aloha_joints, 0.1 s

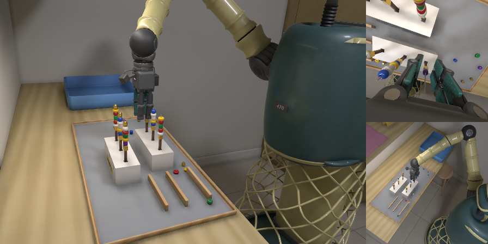R joints 145 30 28 116 -52 -54 53, 653 -196 141, 0 0 -100, -11 -99 0, 29. Torso joints 539. Camera 1023 678 499, -48 -79 -38, -87 50 6
[2.525, 0.529, 0.493, 2.032, -0.910, -0.934, 0.930, 0.26, 0.539]

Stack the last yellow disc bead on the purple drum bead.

[2.564, 0.537, 0.508, 2.020, -0.874, -0.984, 0.908, 0.26, 0.538]
